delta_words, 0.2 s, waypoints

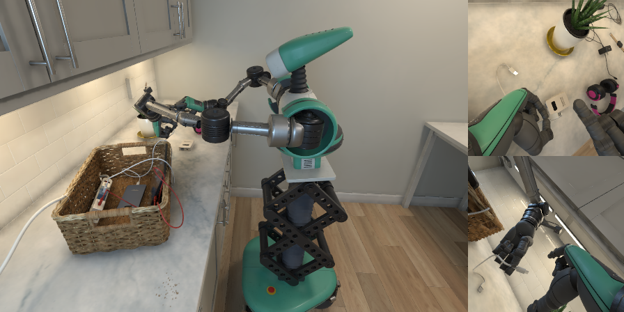R -268 400 1157, -86 51 2, -47 -77 -43, 68, tips 16 -9 124, 15 104 124, 6 44 74, -10 40 66, -22 39 59. L -261 450 1105, 75 47 47, 63 -73 -27, 0, tips 18 -38 107, 19 -51 108, 7 -44 70, -10 -41 63, -22 -40 57. Base. Camera 1494, 0 47 88, 100 -1 0

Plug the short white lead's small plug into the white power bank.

R open 2t499497500i500500500m500500500r500500500l500500500 Lt500496498i501505498m500500500r500500500l500500500 B500500500
